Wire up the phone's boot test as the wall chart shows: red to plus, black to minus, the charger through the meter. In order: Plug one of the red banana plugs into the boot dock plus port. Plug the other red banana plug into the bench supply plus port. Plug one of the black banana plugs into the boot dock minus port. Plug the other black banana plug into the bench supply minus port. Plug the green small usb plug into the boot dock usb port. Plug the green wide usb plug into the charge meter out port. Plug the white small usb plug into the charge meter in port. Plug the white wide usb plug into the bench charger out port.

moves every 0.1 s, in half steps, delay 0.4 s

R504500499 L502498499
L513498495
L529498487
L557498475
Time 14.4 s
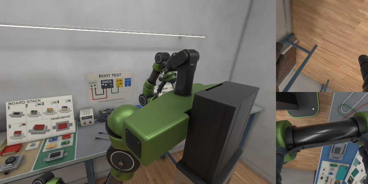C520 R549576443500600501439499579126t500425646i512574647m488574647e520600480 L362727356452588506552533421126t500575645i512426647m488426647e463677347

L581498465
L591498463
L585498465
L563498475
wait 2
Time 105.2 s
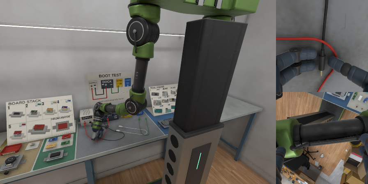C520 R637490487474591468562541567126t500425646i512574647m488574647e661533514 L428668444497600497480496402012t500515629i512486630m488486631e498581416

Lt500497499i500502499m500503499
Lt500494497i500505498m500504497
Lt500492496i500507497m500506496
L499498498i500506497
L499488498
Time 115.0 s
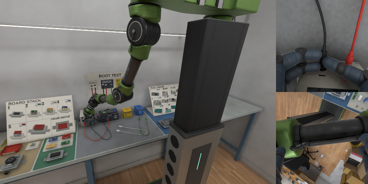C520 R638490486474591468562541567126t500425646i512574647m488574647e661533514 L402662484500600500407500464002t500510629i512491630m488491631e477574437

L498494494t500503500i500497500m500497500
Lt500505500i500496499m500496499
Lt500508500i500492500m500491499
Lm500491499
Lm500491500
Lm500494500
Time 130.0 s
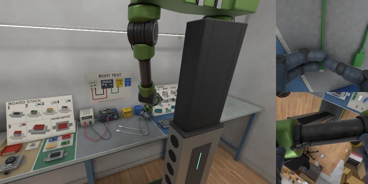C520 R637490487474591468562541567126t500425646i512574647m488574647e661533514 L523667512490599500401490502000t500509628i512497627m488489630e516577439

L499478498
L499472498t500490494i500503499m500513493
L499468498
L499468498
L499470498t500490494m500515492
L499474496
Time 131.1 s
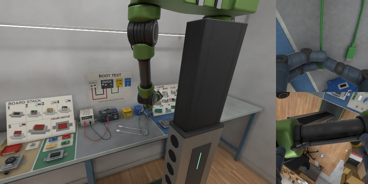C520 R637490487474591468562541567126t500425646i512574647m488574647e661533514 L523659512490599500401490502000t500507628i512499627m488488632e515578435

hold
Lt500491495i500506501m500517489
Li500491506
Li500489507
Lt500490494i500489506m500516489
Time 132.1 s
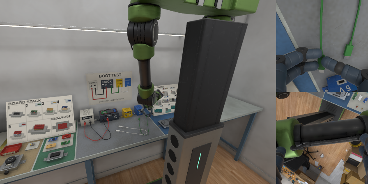C520 R637490487474591468562541567126t500425646i512574647m488574647e661533514 L523657512490599500401490502003t500508629i512487636m488488633e515578435

hold
Li500506502
hold
Li500506502
Li500507501
Li500508500
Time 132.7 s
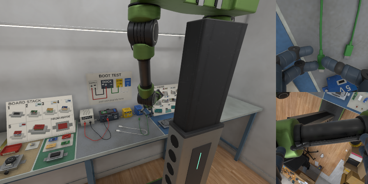C520 R637490487474591468562541567126t500425646i512574647m488574647e661533514 L523657512490599500401490502008t500508629i512478641m488488633e515578435

Li500509499
Li500509498
hold
Li500510497
Li500509497
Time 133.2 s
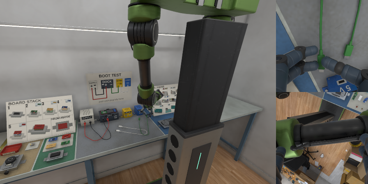C520 R637490487474591468562541567126t500425646i512574647m488574647e661533514 L523657512490599500401490502003t500508629i512487643m488488633e515578435

hold
Li500507497
hold
Lm500513491
hold
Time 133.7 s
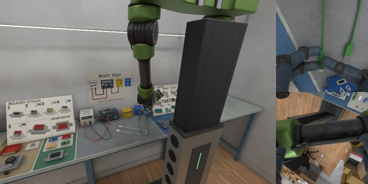C520 R637490487474591468562541567126t500425646i512574647m488574647e661533514 L523657512490599500401490502002t500508629i512490643m488488632e515578435

L499496498
L499492498
L497488497
L487488494500498500500
L471488489500496500500
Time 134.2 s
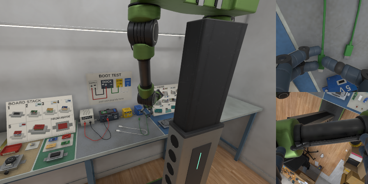C520 R637490487474591468562541567126t500425646i512574647m488574647e661533514 L523657512490599500401490502001t500508629i512490643m488488632e515578435

L445490483499492498500
L418492474497486497500
L397496467498482494500
L385498463498480494500
L380498462498480494500
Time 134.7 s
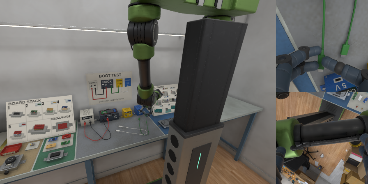C520 R637490487474591468562541567126t500425646i512574647m488574647e661533514 L520655511490599500401490500001t500508629i512490643m488488632e513579433

L379498465498480494500
L379498465498480494500
L379500465498480494500
L380500462500478494500
L380500462501478496500
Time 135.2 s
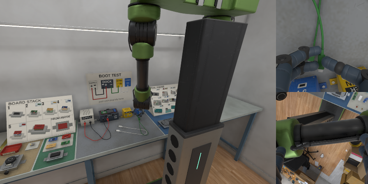C520 R637490487474591468562541567126t500425646i512574647m488574647e661533514 L498655505495600497401494487001t500508629i512490643m488488632e507581425

L379500465501478496500
L378504467499480496500
L388510476499482496500
L406516487499486496500
L434522500499490498500
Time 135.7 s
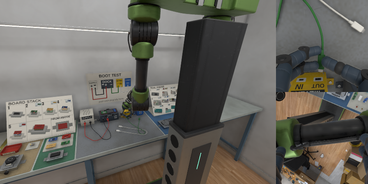C520 R637490487474591468562541567126t500425646i512574647m488574647e661533514 L474655498500600496404499473001t500508629i512490643m488488632e503581422

L460524508
L479522514
L490518512
L493512511
hold
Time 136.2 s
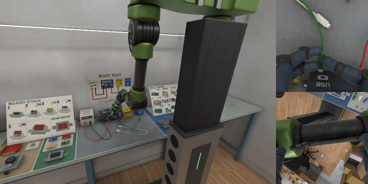C520 R637490487474591468562541567126t500425646i512574647m488574647e661533514 L457658496504600495407502464001t500508629i512490643m488488632e499580427

L498502501
hold
hold
L498500501500502494500
L495498504500502487500
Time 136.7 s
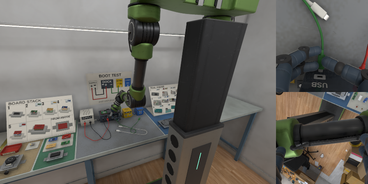C520 R637490487474591468562541567126t500425646i512574647m488574647e662533514 L455661498503600495407501463001t500508629i512490643m488488632e498580430

L493498509498502484500
L491498510498502484500
L493498509500502487500
L494500508
L494498508
L494498508
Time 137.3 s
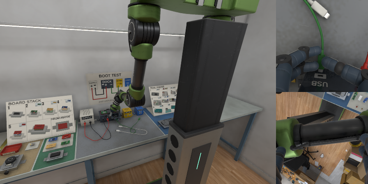C520 R637490487474591468562541567126t500425646i512574647m488574647e661533514 L455661500510599494407508464001t500508629i512490643m488488632e496579432

L494498506
L494498508500500500500
L493498511
L492496513
L491496516
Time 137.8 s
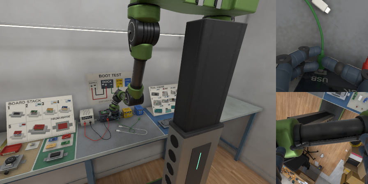C520 R637490487474591468562541567126t500425646i512574647m488574647e662533514 L454661501514599494407511465001t500508629i512491643m488488632e495578435

L492496518
L492496518
L490496520m500511493
hold
Li500506497
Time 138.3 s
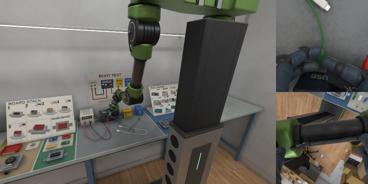C520 R637490487474591468562541567126t500425646i512574647m488574647e661533514 L454661502514599493407511465001t500508629i512491643m488488632e494577437

hold
Li500507497
hold
hold
L496496506
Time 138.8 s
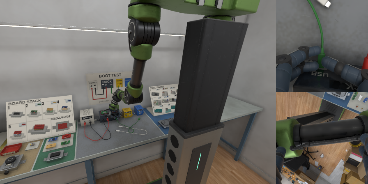C520 R637490487474591468562541567126t500425646i512574647m488574647e661533514 L453661504514599493407511465002t500508629i512490644m488488632e493577438

L497496499
L501496496
L502496493
hold
hold
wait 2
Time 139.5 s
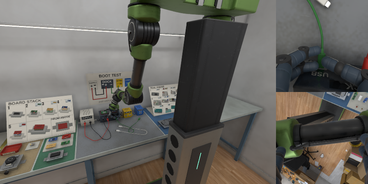C520 R637490488474591468562541567126t500425646i512574647m488574647e661533515 L453661503514599494407511465002t500508629i512490644m488488632e494578437

hold
hold
Li500506497
Lt500509500i500494487m500498498
Lt500519500i500486483m500488498
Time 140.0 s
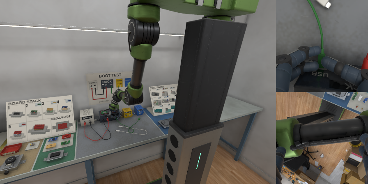C520 R637490487474591468562541567126t500425646i512574647m488574647e662533514 L454660503514599494407511465001t500508629i512490644m488488632e494578436

Lt500522500i500485483m500486499
Lt500512500i500489495m500490500
Lt500502500i500496502
Lt500497501m500500501
Li500501503
hold
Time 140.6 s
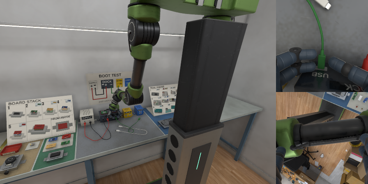C520 R637490487474591468562541567126t500425646i512574647m488574647e662533514 L454660503514599494407511465029t500525629i512479626m488479630e494578436

L499496496i500501501
L502490493
L502482489
L503472486
L503470484
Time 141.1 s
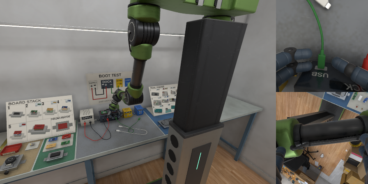C520 R637490487474591468562541567126t500425646i512574647m488574647e662533514 L454660503514599494407511465029t500524630i512477630m488478631e494578436

L503470484
L503478486
L502484493
hold
hold
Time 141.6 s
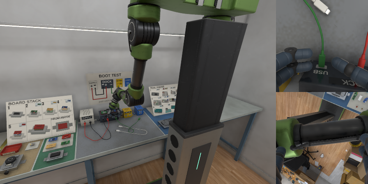C520 R637490487474591468562541567126t500425646i512574647m488574647e662533514 L454656501513599494407511465029t500524630i512477631m488478631e496579432

hold
L524500502501510502500t500499500
L552500509501520504500t500496498i500503499m500503499
L588500515503534508500t500498500i500502500m500502500
L612498524505542509500t500495498i500504499m500504499
L628500526506548511500t500500501i500501500m500501500
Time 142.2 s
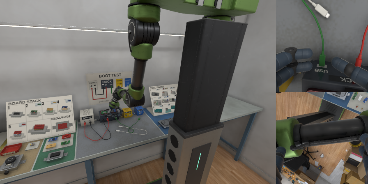C520 R637490487474591468562541567126t500425646i512574647m488574647e661533514 L455654500513599494407511465029t500524630i512477631m488478631e496579431

L633500527508552510500
L635500526508552510500t500502501
L635500526510552509500m500499500
L633502527509552507500
L628506524511550507500
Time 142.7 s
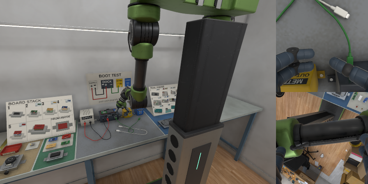C520 R637490487474591468562541567126t500425646i512574647m488574647e662533514 L474654505506600494401505490022t500520629i512480630m488481630e503581426

L600510519508540504500
L568514512505526502500
L534514505
L513512502502506499500
hold
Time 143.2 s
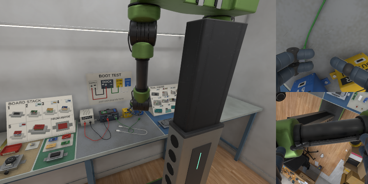C520 R637490487474591468562541567126t500425646i512574647m488574647e661533514 L500654510497600499403498525024t500522630i512480630m488480630e507581423

hold
hold
hold
L499512496502502499500
L496526495502504499500
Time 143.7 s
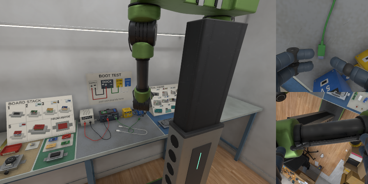C520 R637490487474591468562541567126t500425646i512574647m488574647e661533514 L507657512497600501406497534024t500522630i512480630m488480630e507581423

L495540493502506499500
L495542493502508499500
L498540494
L498534494
L499526496
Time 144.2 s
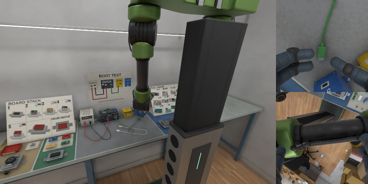C520 R637490487474591468562541567126t500425646i512574647m488574647e661533514 L506660511497600501407497535024t500522630i512480630m488480630e507581423

L499518496
L499512498
L499508498
hold
hold
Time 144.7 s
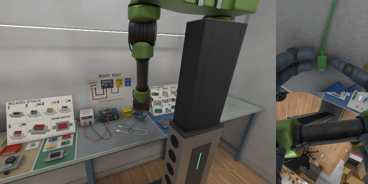C520 R637490487474591468562541567126t500425646i512574647m488574647e661533514 L506667511497600502407497538024t500522630i512480630m488480630e507581424

hold
Lt500495500i500504500m500505500
hold
Lt500495500i500504500
Lt500495500i500504500m500505500
Lt500495500i500504500m500505500
Lt500495500i500504500m500505500
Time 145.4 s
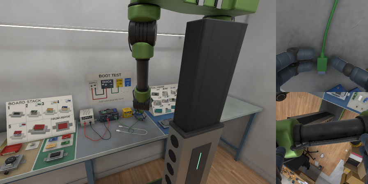C520 R637490487474591468562541567126t500425646i512574647m488574647e661533514 L506668511497600502407496538021t500520629i512482630m488482630e507581424

Lt500501500i500504500m500499500
Li500504501
Li500505500
L499502496i500505500
Lt500498499i500500499m500502499
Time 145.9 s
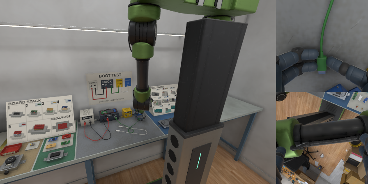C520 R637490487474591468562541567126t500425646i512574647m488574647e661533514 L506668511497600502408496538011t500515630i512487630m488486631e507581424

Lt500496498i500501498m500504498
Lt500494497i500502498
Lt500495498
Lm500503499
hold
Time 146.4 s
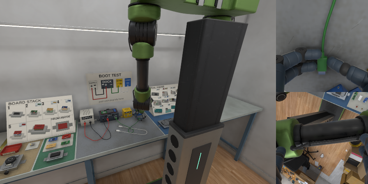C520 R637490487474591468562541567126t500425646i512574647m488574647e661533514 L506668511497600502408496538011t500516629i512490631m488486630e507581424

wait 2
L499492498
L499480498
L499464498
L497452497500498500500
L480444490499486498500
L459444485499468498500
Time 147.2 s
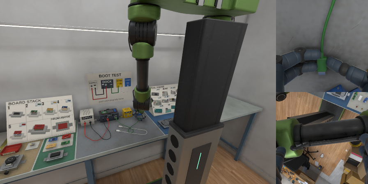C520 R637490487474591468562541567126t500425646i512574647m488574647e661533514 L506668511497600502407497538009t500514628i512490630m488486630e507581424

L434454475499450496500
L415468471499434496500
L402488469498426494500
L399504474499424496500
L407518482499432496500
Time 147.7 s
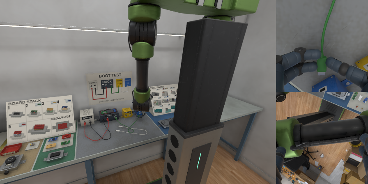C520 R637490487474591468562541567126t500425646i512574647m488574647e661533514 L503658510498600502404497529009t500514628i512490630m488486630e506581421

L423524492499446498500
L448528502499466498500
L469528507498482501500
L484524510t500498499i500502499m500503499
L493518509
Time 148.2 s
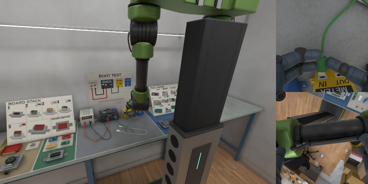C520 R637490487474591468562541567126t500425646i512574647m488574647e661533514 L484657505501600501402501481009t500514628i512490630m488486630e504581425

hold
hold
hold
hold
L498500501502502495500
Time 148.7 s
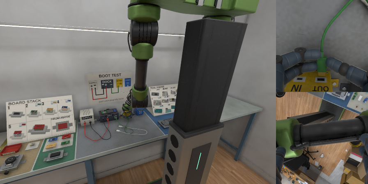C520 R637490487474591468562541567126t500425646i512574647m488574647e662533514 L479662507501600500405501470009t500514628i512490630m488486631e503580431

L498500505506502492500
L494500508506502487500
L495500510508502487500
L494500508
L496500508
L494498508
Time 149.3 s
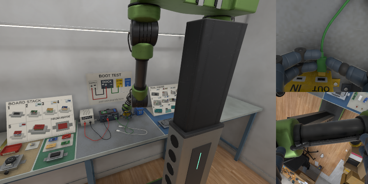C520 R637490487474591468562541567126t500425646i512574647m488574647e661533514 L479663508506600502405506471009t500514628i512490630m488486631e502580430

L494498508
L494496508
L494494508
L493494511
L494494513t500497499m500504498
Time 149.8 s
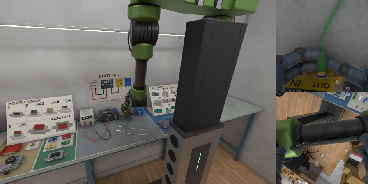C520 R637490487474591468562541567126t500425646i512574647m488574647e661533514 L478663510509600504405509472009t500514628i512490630m488486631e502579432

L492496513t500498499m500503498
L492494518
L490494520m500503499
L489494523
hold
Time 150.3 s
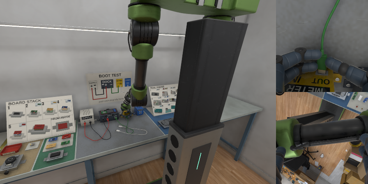C520 R637490487474591468562541567126t500425646i512574647m488574647e661533514 L478662511509600503405509472008t500513628i512490630m488487630e501579433

Lm500503499
hold
hold
L496496512
L500498500
